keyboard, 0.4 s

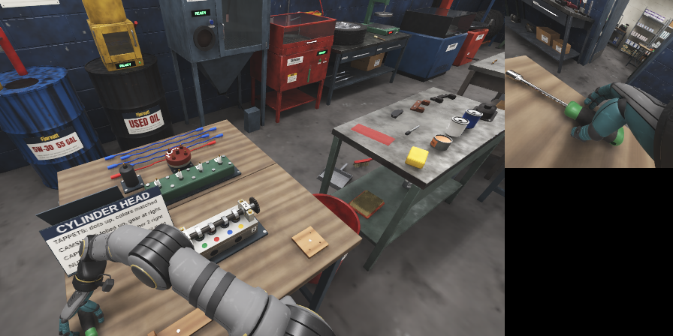R -429 734 214, 22 94 -27, -78 0 -62, 46, tips 13 10 105, 20 69 105, 5 69 106. Base. Camera 753, 0 65 76, 100 0 0

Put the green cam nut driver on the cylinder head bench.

> a4 r61 w5
